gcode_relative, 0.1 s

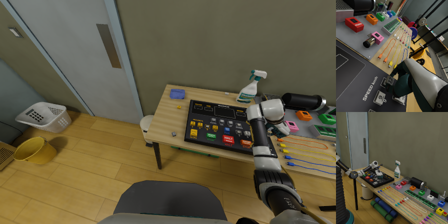R 441 -542 90, 0 0 -100, -18 -98 0, 11, tips 17 29 124, 16 65 125, 6 45 63, -10 43 56, -22 42 51. Base. Camera 76 -1 649, 66 4 -75, 5 -100 0

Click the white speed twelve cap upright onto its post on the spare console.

G91 G1 X0.0 Y0.0 Z0.0 A0.0 B0.0 C0.0 S0.0
